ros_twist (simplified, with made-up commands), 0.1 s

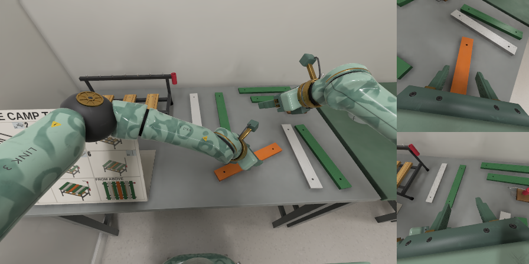R 560 -255 190, 63 31 -71, 44 -90 0, 59. L 448 -205 49, 28 -64 -72, -92 -40 -1, 62. Base. Camera 161 -3 540, 63 -3 -78, -4 -100 0

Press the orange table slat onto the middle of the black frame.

right_twist: {linear: {x: 0.000, y: 0.000, z: 0.000}, angular: {x: 0.00, y: 0.00, z: 0.00}}
right_gripper: {position: 0.059}
left_twist: {linear: {x: 0.000, y: 0.003, z: -0.070}, angular: {x: 0.00, y: 0.00, z: 0.00}}
left_gripper: {position: 0.062}
cmd_vel: {linear: {x: 0.000, y: 0.000}, angular: {z: 0.00}}
